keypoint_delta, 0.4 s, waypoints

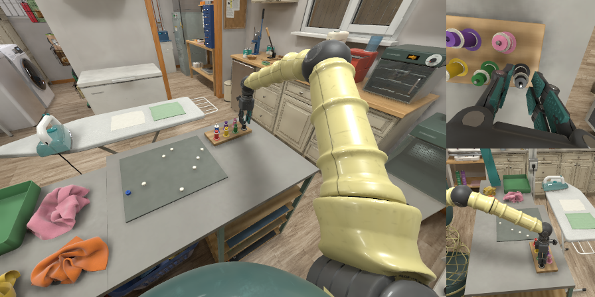R 139 535 908, 0 100 0, 95 0 32, 34. Base. Camera 626, 0 65 76, 100 0 0

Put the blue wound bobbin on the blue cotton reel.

R500481499504501502496501499 B500500500
